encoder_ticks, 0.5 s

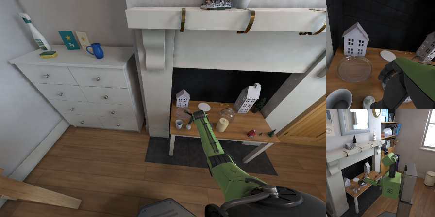R joints 25 20 66 -56 54, 628 -374 105, 21 17 -96, 62 -78 0, 57, tips 15 11 125, 24 83 126, 6 83 125, -10 40 66. Torso joints 511. Base. Head -14 45. Camera 129 -20 799, 69 -17 -70, -25 -97 0
2329,2275,2801,1410,2662,57,15,11,125,24,83,126,6,83,125,-10,40,66,511,0,0,2048,1886,2557

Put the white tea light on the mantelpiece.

2329,2275,2800,1410,2662,57,15,11,125,24,84,125,6,83,125,-10,41,66,503,0,0,2048,1887,2556
